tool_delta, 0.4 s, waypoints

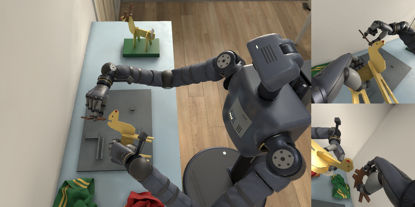R -236 912 592, -17 63 -75, -13 -77 -62, 27, tips 15 17 124, 16 73 125, 6 45 63, -10 43 56, -22 41 51. L -120 964 498, 14 77 62, 97 3 -26, 44, tips 16 -16 125, 21 -75 126, 5 -75 125, -12 -74 122, -28 -70 109. Base. Camera 1153, 0 81 59, 100 0 0

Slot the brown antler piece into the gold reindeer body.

R504500499500500500485t501509499i501491498m500500500r500500500l501499501 L500500500500500500485t502472494i500515497m500508498r500503500l500500500 B500500500
